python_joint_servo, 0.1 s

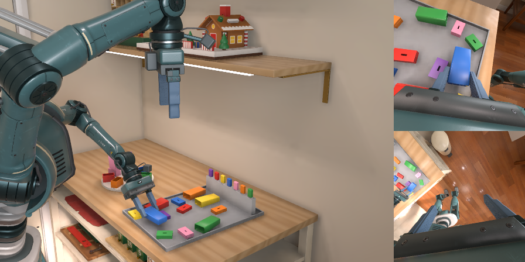R joints -16 144 43 78 -39 110 -153, 389 -284 540, 0 0 -100, 0 -100 0, 110. L joints 71 74 -107 119 -102 23 -17, 392 210 44, 34 -56 -76, -86 -51 -1, 46. Torso joints 470. Base. Camera 245 -1128 737, 23 93 -28, 97 -24 -1
right.servo_j([-0.281, 2.522, 0.758, 1.362, -0.687, 1.919, -2.670])
right.gripper.move(0.110)
left.servo_j([1.243, 1.293, -1.871, 2.084, -1.783, 0.394, -0.290])
left.gripper.move(0.046)
torso.move(0.470)
base.move(0.000, 0.000, 0.000)

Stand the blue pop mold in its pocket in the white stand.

left.servo_j([1.363, 1.371, -1.818, 2.084, -1.645, 0.695, -0.389])
left.gripper.move(0.041)
